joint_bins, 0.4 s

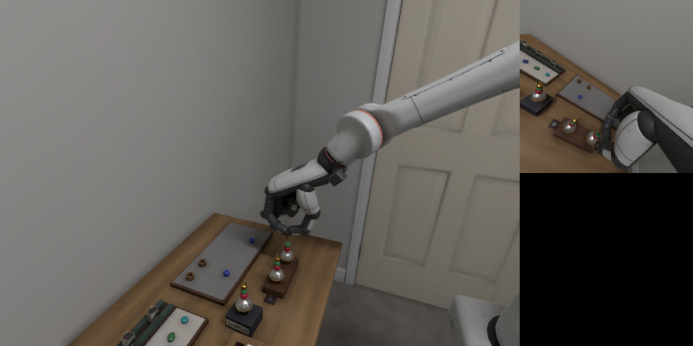R joints 9 -8 130 -1 24 -14, 548 -51 97, 0 0 -100, 99 -11 0, 0, tips 25 56 154, 28 74 157, 10 63 90, -14 61 80, -32 59 72. Torso joints 461. Camera 391 516 497, 34 -85 -39, -93 -38 1

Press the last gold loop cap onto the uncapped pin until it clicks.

128 130 130 131 124 127 0 128 128 128 128 128 128 128 128 128 128 128 128 128 128 128 128
